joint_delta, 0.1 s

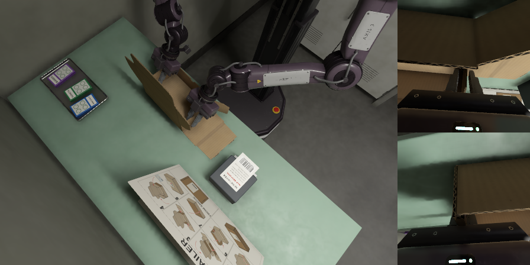R joints 48 45 -97 94 -16 -47 109, 495 -180 25, 54 -2 -84, 4 100 0, 9. L joints 19 19 -59 83 4 -58 56, 520 43 29, 55 -2 -84, 2 100 0, 22. Torso joints 866. Base. Camera 760 313 902, -24 -24 -94, -72 70 1

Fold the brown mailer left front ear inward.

R498496486493529500489491 L493507511527491481499500 B500500500
